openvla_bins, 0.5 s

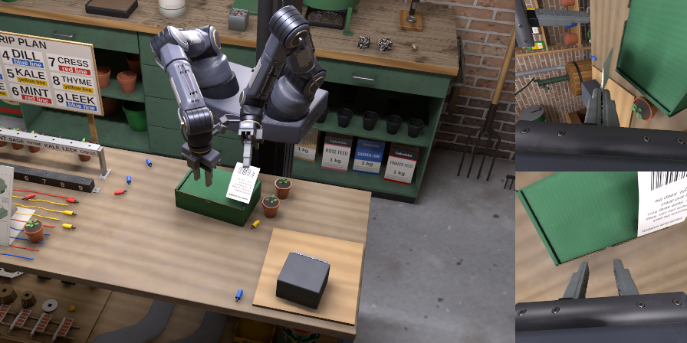R -164 23 1787, 0 72 69, 81 41 -43, 35. L -33 -22 1824, -8 93 -35, 15 36 92, 0. Base. Camera 2160, 4 -76 -65

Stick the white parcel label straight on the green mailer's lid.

128 128 128 128 128 128 80 77 93 171 123 126 130 0 128 128 128
